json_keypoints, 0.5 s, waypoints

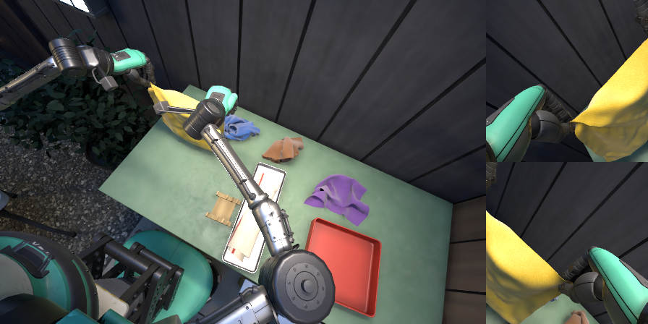R 589 -78 1034, 25 6 -97, 93 25 26, 0, tips 16 41 125, 24 50 126, 4 48 126, -12 47 122, -27 49 109. L 588 161 1033, 24 -7 -97, -93 26 -25, 0, tips 14 -39 125, 17 -51 126, 3 -48 126, -13 -47 121, -28 -48 110. Base. Camera 238 -305 1560, 41 15 -90, 45 -89 5
{"right": {"points": [559.4, -85.6, 1149.5, 579.8, -80.7, 1030.9, 598.5, -75.7, 1036.1], "thumb": [15.9, 41.0, 124.9], "index": [23.7, 49.9, 125.6], "middle": [4.3, 47.7, 125.9], "ring": [-12.1, 47.3, 121.6], "little": [-27.1, 48.5, 109.3]}, "left": {"points": [558.7, 169.4, 1149.6, 578.6, 164.0, 1030.9, 597.2, 158.9, 1036.0], "thumb": [13.7, -39.2, 125.0], "index": [17.5, -51.2, 125.6], "middle": [3.4, -47.5, 126.0], "ring": [-12.6, -46.8, 121.4], "little": [-27.8, -48.4, 109.6]}, "base": [0.0, 0.0, 0.000]}

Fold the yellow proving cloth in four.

{"right": {"points": [571.7, -86.1, 1124.2, 591.0, -81.7, 1005.5, 609.7, -76.7, 1010.4], "thumb": [17.8, 64.9, 114.6], "index": [19.7, 36.3, 120.0], "middle": [4.8, 40.9, 122.3], "ring": [-12.1, 47.2, 121.6]}, "left": {"points": [570.8, 169.8, 1123.0, 590.2, 164.7, 1004.3, 608.9, 159.7, 1009.3], "thumb": [17.2, -63.2, 115.5], "index": [19.5, -36.2, 119.8], "middle": [4.2, -41.2, 122.5], "little": [-27.8, -48.4, 109.7]}, "base": [0.1, -0.1, 0.000]}
